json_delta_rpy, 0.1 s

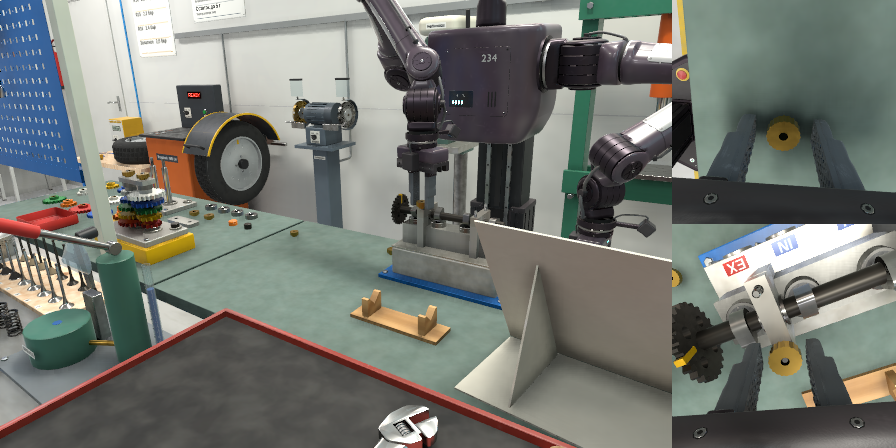R 384 -6 1045, 0 1 -100, 28 96 0, 33. L 273 323 875, 0 0 -100, 100 0 0, 42. Base. Camera 1321 496 1360, -74 -59 -32, -61 79 -5

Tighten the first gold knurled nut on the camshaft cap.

{"right": {"position": {"x": 0.5, "y": -0.7, "z": -0.6}, "rotation": {"roll": 0.0, "pitch": 0.0, "yaw": -0.2}, "grip": 0.00}, "left": {"grip": 0.39}}
